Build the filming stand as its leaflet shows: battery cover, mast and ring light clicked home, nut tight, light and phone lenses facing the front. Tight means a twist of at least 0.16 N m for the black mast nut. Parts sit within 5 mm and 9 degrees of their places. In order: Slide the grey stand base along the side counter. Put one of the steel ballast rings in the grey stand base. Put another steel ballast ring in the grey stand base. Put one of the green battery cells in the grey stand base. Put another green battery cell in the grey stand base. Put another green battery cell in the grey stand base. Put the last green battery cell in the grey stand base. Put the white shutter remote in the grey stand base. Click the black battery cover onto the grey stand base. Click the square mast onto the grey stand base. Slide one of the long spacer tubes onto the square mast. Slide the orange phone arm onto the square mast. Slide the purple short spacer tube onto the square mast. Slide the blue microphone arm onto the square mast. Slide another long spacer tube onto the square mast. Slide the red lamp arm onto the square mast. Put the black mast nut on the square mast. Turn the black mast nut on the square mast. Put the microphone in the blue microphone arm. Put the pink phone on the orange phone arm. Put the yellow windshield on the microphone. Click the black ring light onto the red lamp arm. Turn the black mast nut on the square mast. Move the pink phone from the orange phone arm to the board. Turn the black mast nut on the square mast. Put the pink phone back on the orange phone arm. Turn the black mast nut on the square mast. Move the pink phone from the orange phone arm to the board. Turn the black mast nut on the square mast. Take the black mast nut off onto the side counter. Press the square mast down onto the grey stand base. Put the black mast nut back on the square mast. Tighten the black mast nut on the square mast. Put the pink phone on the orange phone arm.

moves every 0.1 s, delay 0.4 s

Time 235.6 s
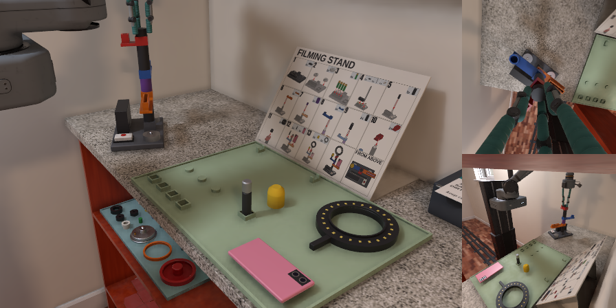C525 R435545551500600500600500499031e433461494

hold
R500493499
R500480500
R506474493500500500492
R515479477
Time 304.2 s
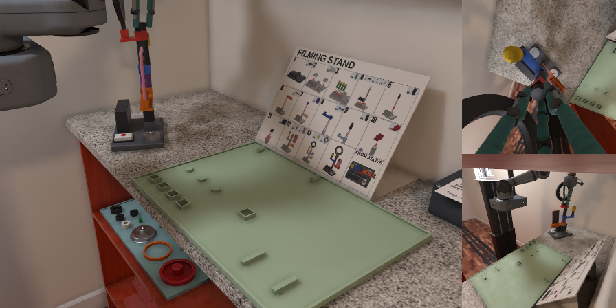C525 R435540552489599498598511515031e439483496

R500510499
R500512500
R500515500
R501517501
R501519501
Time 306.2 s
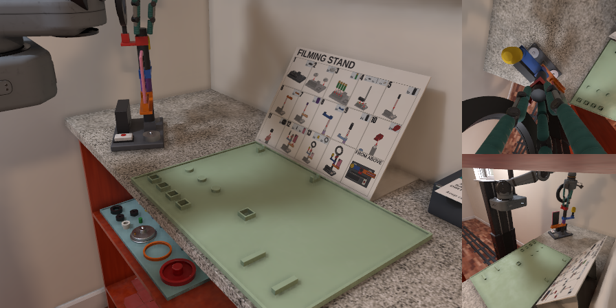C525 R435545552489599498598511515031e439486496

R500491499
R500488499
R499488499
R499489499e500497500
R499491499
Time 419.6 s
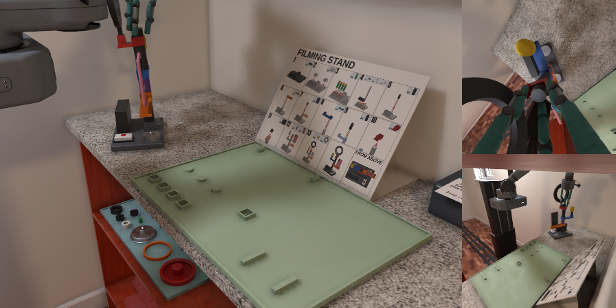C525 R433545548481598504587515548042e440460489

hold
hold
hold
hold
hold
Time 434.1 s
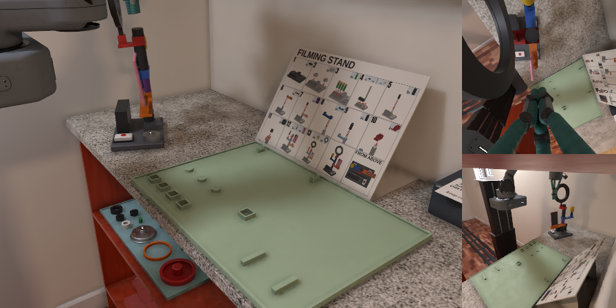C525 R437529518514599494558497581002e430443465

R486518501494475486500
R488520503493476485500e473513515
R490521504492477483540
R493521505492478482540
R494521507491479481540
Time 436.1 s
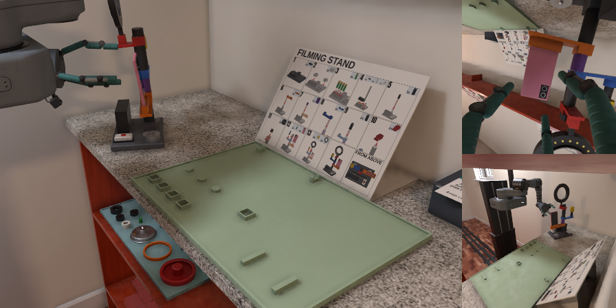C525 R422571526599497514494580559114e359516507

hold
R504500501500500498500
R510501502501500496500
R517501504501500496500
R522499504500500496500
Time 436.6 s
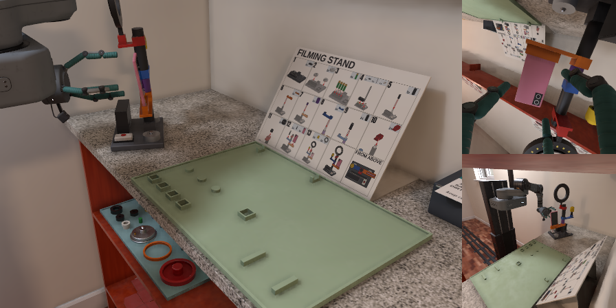C525 R422574527599495515495582558114e358520508

R523498503
R520498503
R514498503
R509499502
hold
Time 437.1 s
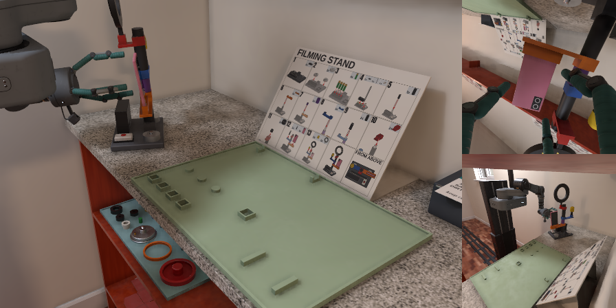C525 R430574529598489514501581558114e365525511

R501500500
R500500500500500500478
hold
hold
hold
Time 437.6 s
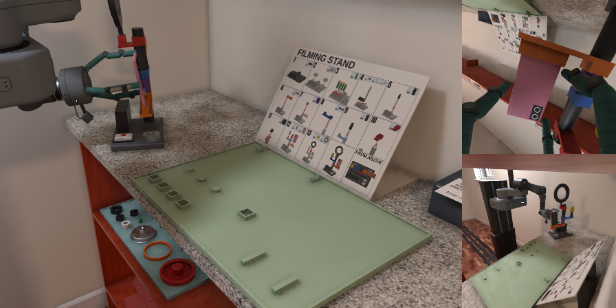C525 R436573530598489515501581558114e368524512

hold
hold
hold
hold
hold
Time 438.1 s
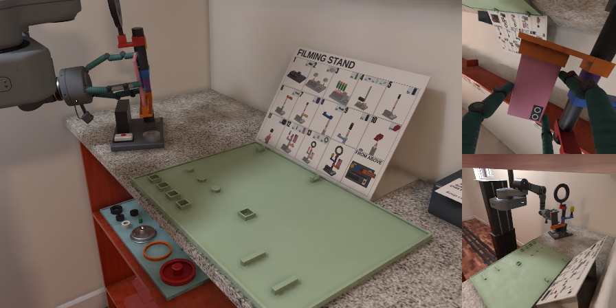C525 R436573530598489515501581558101e368524513

R500499501499500501500
R501497502498500502500
R501495504496500503500
R501492504496500503500
R501489504495500503500
R501487504496500502500
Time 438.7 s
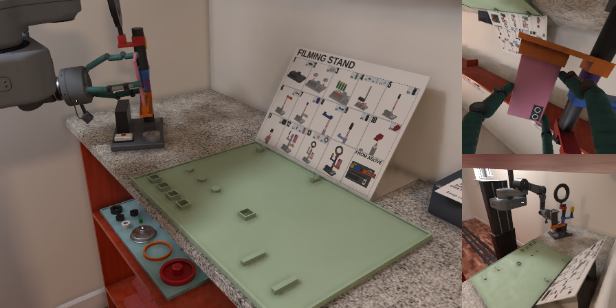C525 R436573530598490515500582557100e368522513

R501485502497501501500
R500485501
R499487500
R499491500
R500495500
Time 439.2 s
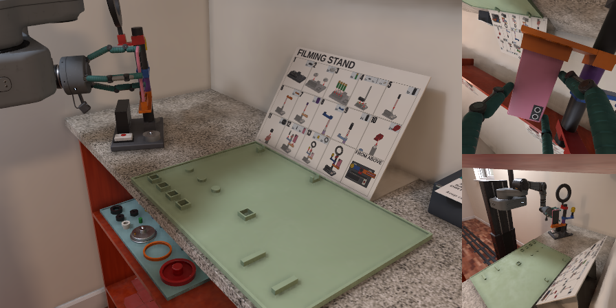C525 R436568532599497516495586551100e370512513

hold
hold
hold
R488502492
R478504482499502500500
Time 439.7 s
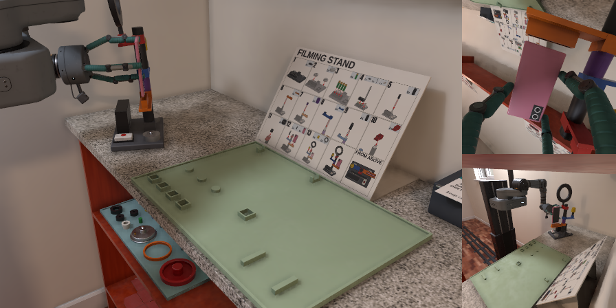C525 R436563532599497515495586550100e370508513

R480507465494508503500
R490511449490516506500
R503514441487521509500
R513515440485525512500
R518514443486526515500
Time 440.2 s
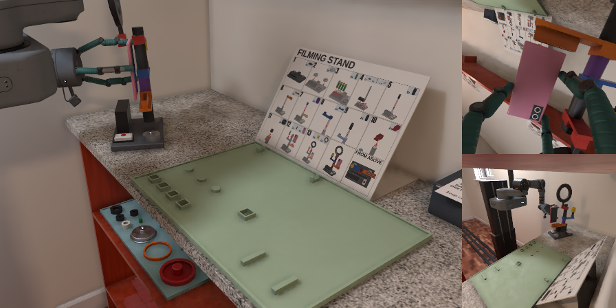C525 R430565524599498511496588547100e363508509

R520514446487526517500
R521513448489525519500e551481505
R522513450491525520500e557479505
R523513451493524521500
R523513453496523522500
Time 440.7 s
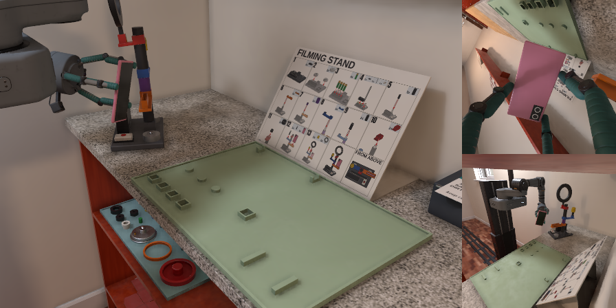C525 R435573494593518468490596526100e373502510

R524512455499523523500
R525512455501523524500
R526513456505522523500
R527513457508520522500
R528513457512519521500
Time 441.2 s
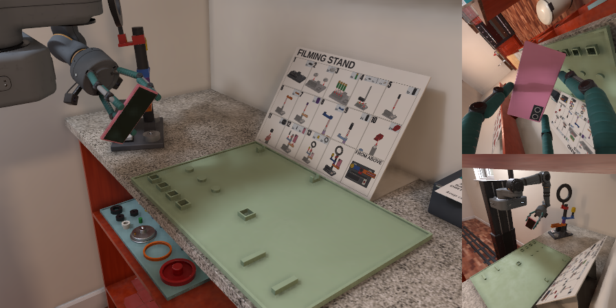C525 R447580469559544432463589525100e407490510

R530513457515519519500
R532514457518519516500
R535515457520518513500
R538515457522517508500
R539515457522516504500
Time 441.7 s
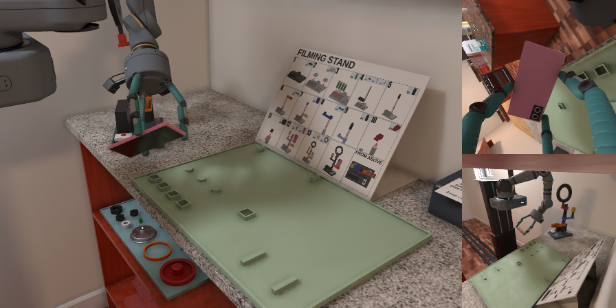C525 R462588445508571430446562557100e454477489

R540516458522515499500
R543516460520514495500e525499413
R544516461518512492500e516506420
R545517461515511490500
R547518461512511489500
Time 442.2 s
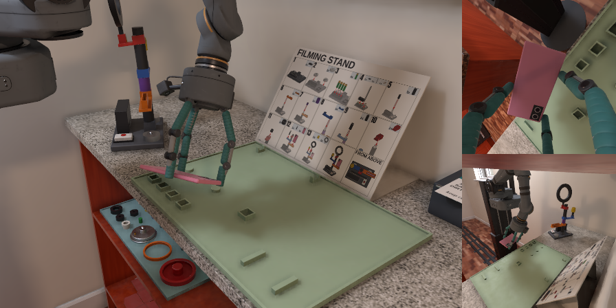C525 R485597420479593471466521592100e487471441

R547520463510510489500
R544523467507508490500
R538525472504505492500
R525524482501503495500
R513520493
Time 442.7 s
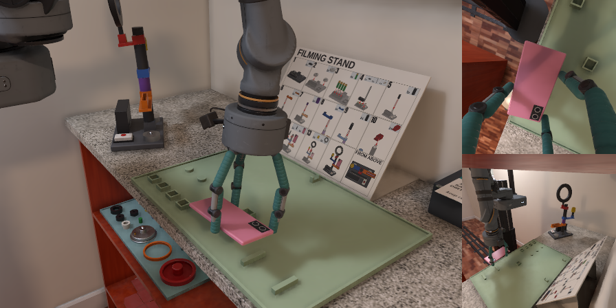C525 R507607401491600497486502599100e494478403

R505512501
hold
hold
hold
hold
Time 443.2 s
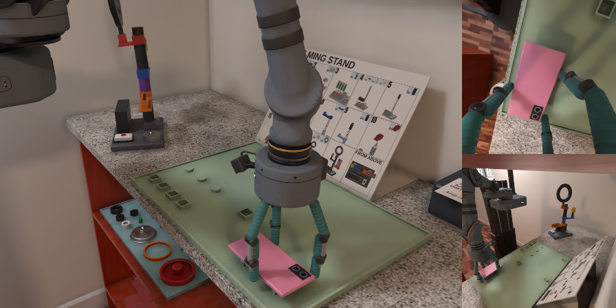C525 R519618392499600500491499600100e498490394

hold
hold
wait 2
R500502500
R500504500500500499500
R500505499
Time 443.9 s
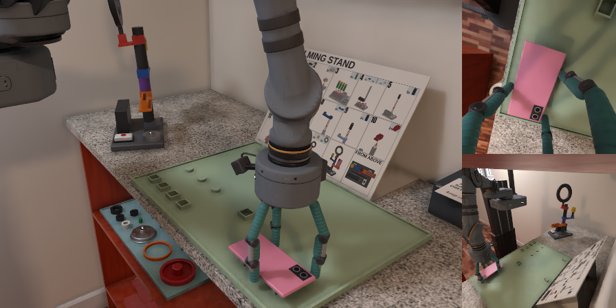C525 R519618392499600500491500600100e498490395

R499504499
hold
R500501500
hold
hold
R500501500500500500512
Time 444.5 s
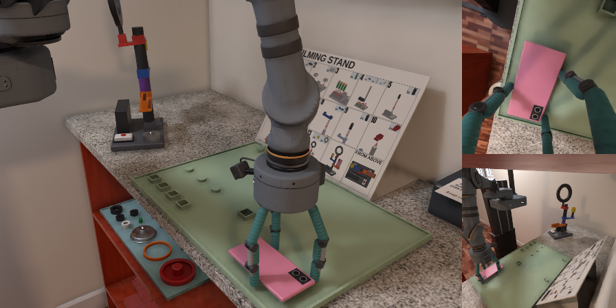C525 R519620392500600500491500600100e498492394

hold
hold
R500500500
hold
hold
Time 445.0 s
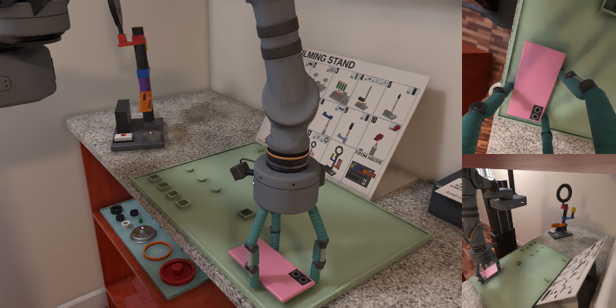C525 R519620392500600500491500600102e498492394

R500497501
R499486502
R497473505500500500460
R491463517500502500460
R484458531500505501460
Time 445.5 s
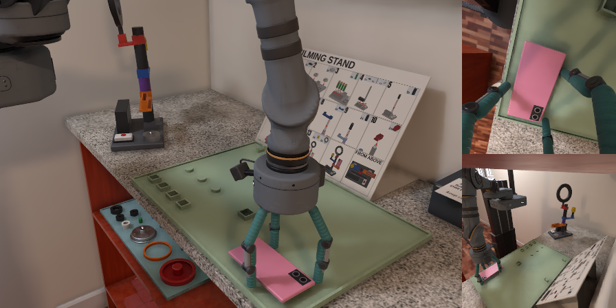C525 R519620392500600500491500600112e498491394

R479459541500509502460
R477461546500512502460
R476464548500513502460
R474465549500514502460
R473467550500516502460e472470535
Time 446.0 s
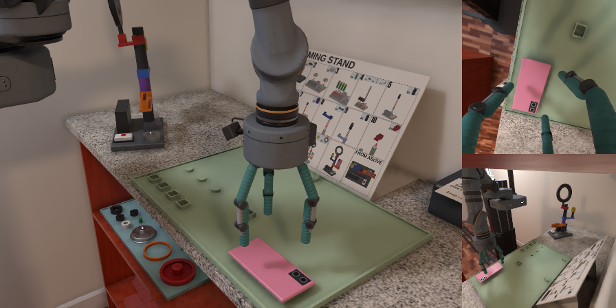C525 R513601403500600500499500600093e492472404

R474468550499517502460
R473468550499517503460
R473469551500518503460
R473470552500519502462
R473470551500519502500
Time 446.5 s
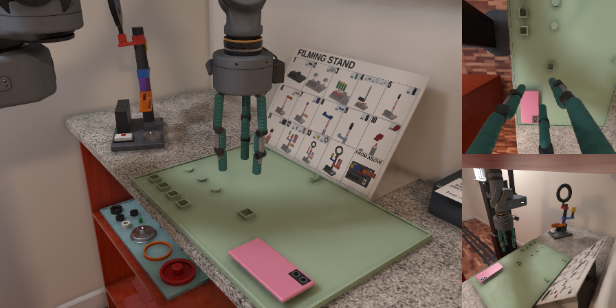C525 R500582429499600499526501597048e479454423

R472471551499519502500
R472472552499519502500
R472473553499519502500
R472473554499519503500
R472474554499519502500
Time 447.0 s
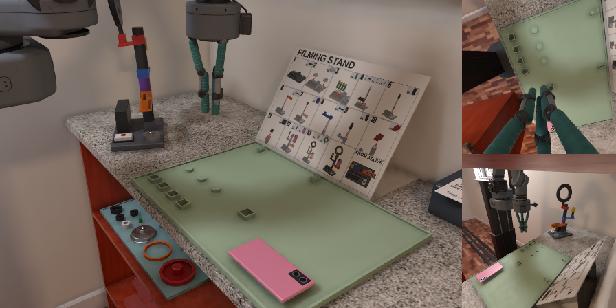C525 R485565456496600499557503582003e461443439

R472475554499519502500
R471476554499518502500
R471477554499517502500
R471479554499517501500
R471481555499516501500e490504530
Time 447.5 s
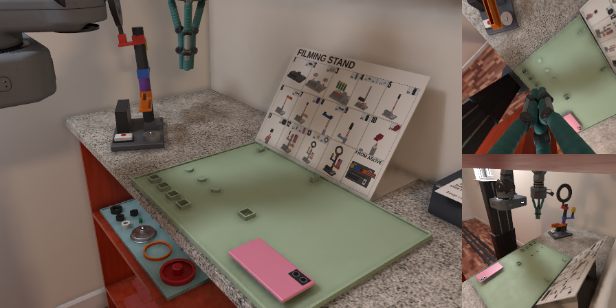C525 R470551485493600499582506557002e448439451

R470483556499515501500
R469485556499513501500
R469488556500511501500
R468492557500509501500
R471495553
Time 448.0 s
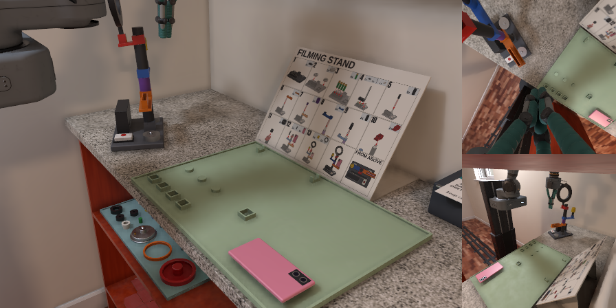C525 R455540513491600498595509530002e441440467

R474498548501502500500
R478502541501501500500
R482504534
R486508524
R491511514
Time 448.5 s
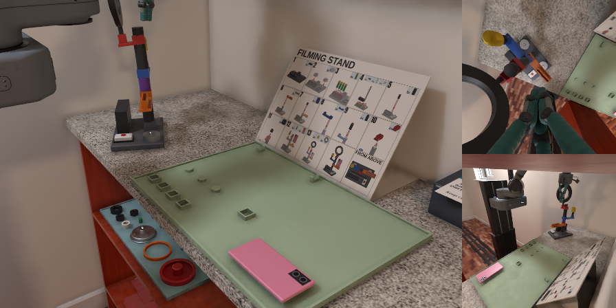C525 R439535542489599498598511518002e434446488

R495507506
hold
R500500500
hold
hold
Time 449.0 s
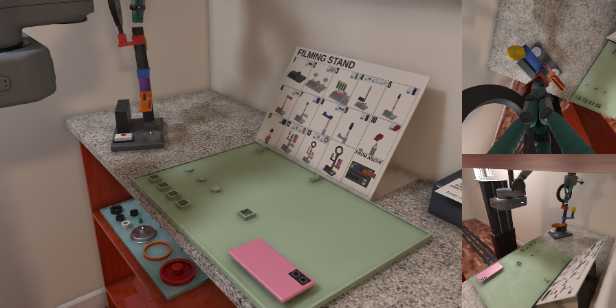C525 R432539553489599498598511517002e430451499

hold
hold
R500500499
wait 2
R499504501
R498507502499500500500
R498508501
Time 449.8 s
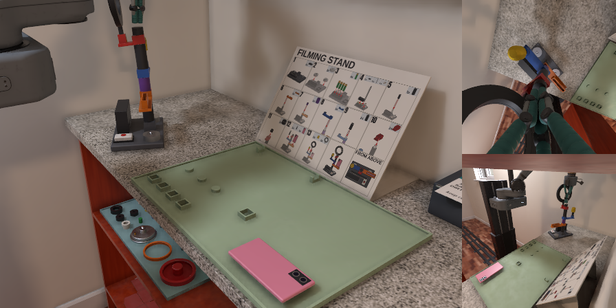C525 R432539553489599499598511517002e430451498

R500507501
R500505500
R501505499
R502506499
R503506498
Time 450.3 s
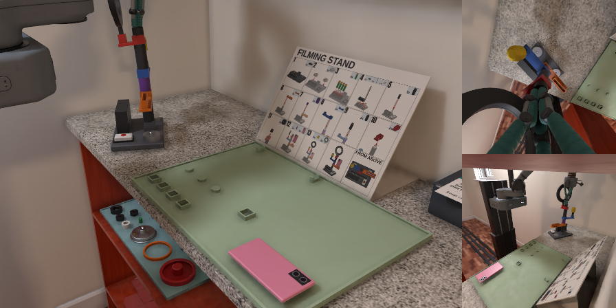C525 R431542554489599498598511517002e430452500

R504506496
R506506495
R506506496
R505506497
hold
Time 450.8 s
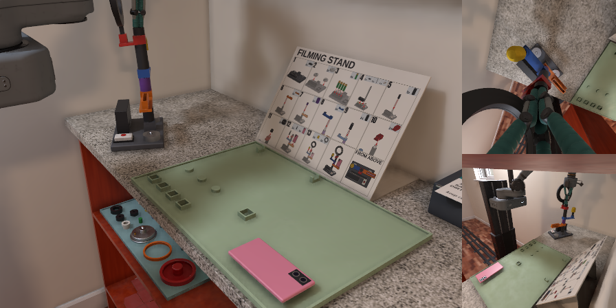C525 R433542553490599499598510517002e430452499

hold
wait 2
R499508499
R499510499
R499513499
R500515500
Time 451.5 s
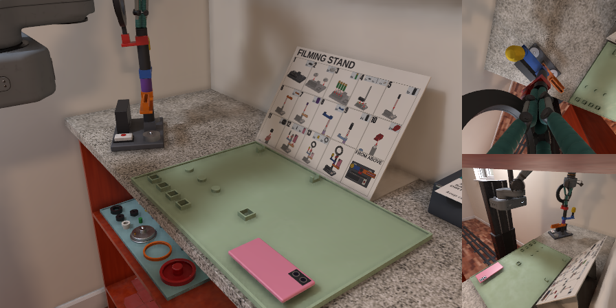C525 R435542552490599499598510517002e431452498

R500518500
R500520500
R499522499
R499522500
R502503504500500500500
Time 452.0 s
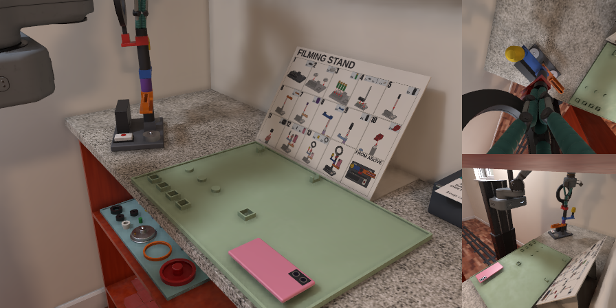C525 R435542552491600500598509517002e431451498

hold
R501503504
hold
hold
hold
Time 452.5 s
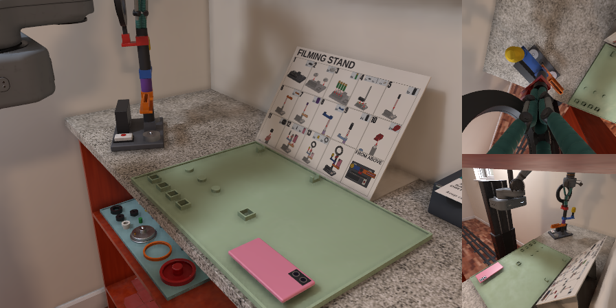C525 R435542553493600501598507517002e430451497

hold
hold
hold
R500500500500497502500
R501497500500494503540
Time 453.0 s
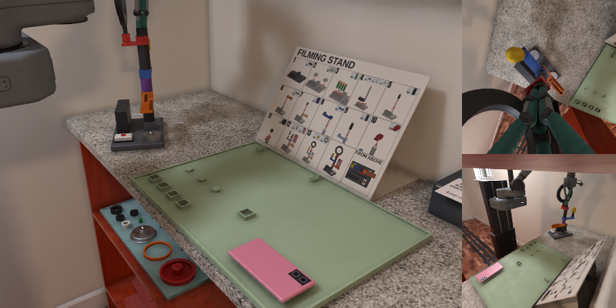C525 R435542553492600500598508517002e431451497

R502495500501490505500
R501494499501486507500
R501496498502483508500
R500498498502483507500
R500500499501489505500
hold
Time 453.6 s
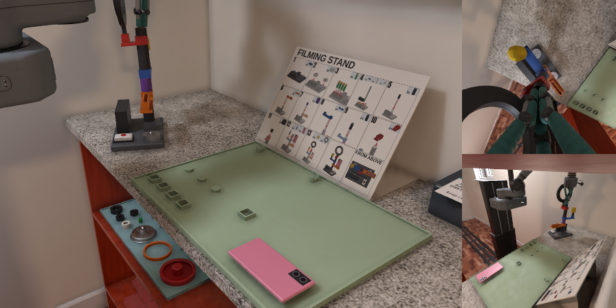C525 R435541553487599500595513529011e433452497

hold
hold
hold
R500503502500500499500
R500506503
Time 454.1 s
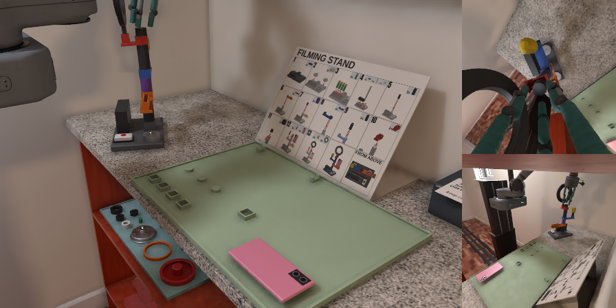C525 R435540552478598498586520547042e436454498

R499509502
R499511501
R500509500
R501505499
hold
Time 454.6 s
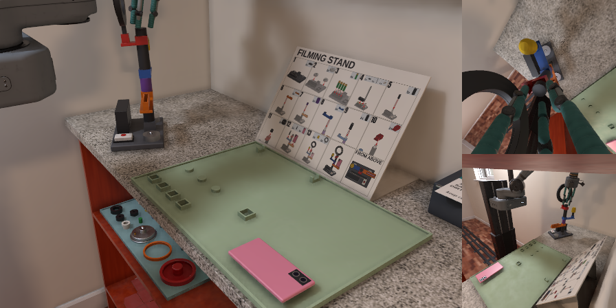C525 R435542553479598498586519547042e436454499

hold
hold
R500500500500501500481
hold
hold
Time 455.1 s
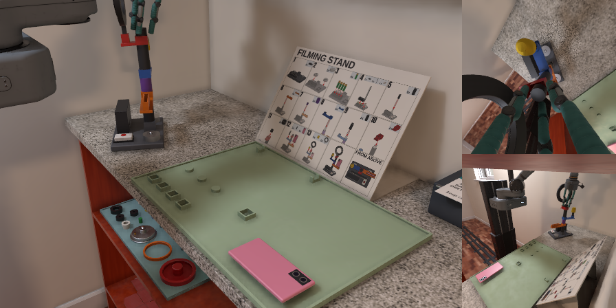C525 R435545553479598499586519547042e436455500

hold
hold
hold
hold
R500498500
R500497500
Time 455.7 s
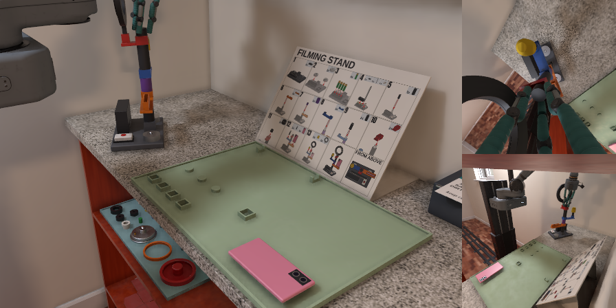C525 R435545553479598499587519546032e436455500

R500497500
R499497500
hold
hold
hold
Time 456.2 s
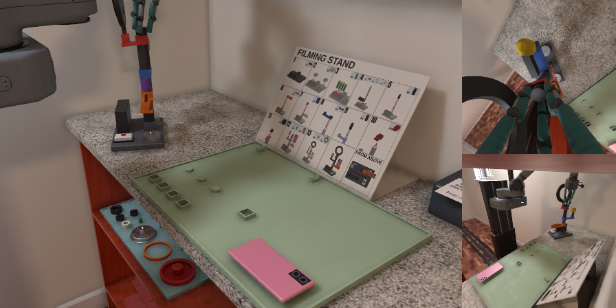C525 R435544553479598499587519546031e436455499

R500500499
R500501499
R500502498
R500502498500498500500
R500501499500492500500
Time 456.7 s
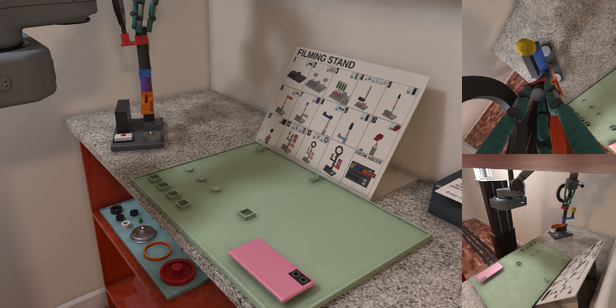C525 R435544553479598499587519546031e436455499

R501502500500485500500
R500502500499475500500
R500501500499467500500
R500501501500460500500
R500501500500458500500
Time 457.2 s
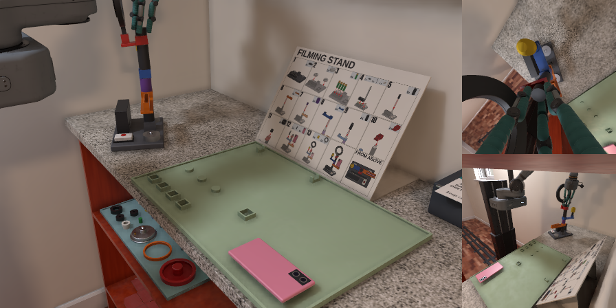C525 R435544552479598497581519556031e436455500

R500501500500465500500
R500502500499475500510
R500502500500486500507
hold
R501500500
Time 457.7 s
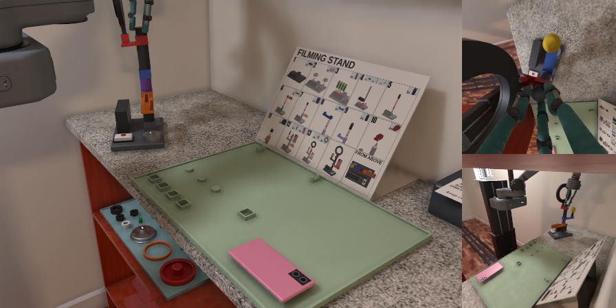C525 R435544552486598484524519595031e433461508

R501499500500502500500
R500500500500512500500
R500500500500525500500
R501500499500537500500
R501499499500546499500
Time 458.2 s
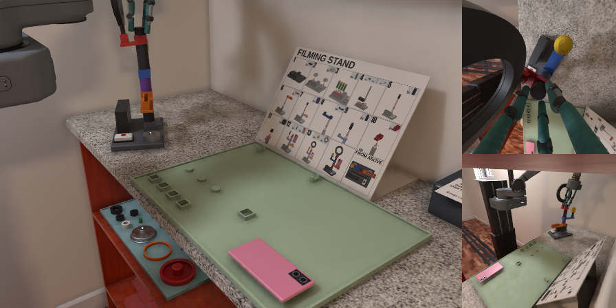C525 R435545552487598483517519597038e433461509

R500499499500550500500
R500499499500550500500
R500500499500550500500
R500500500500549499500
R500499500500541499500e497488482
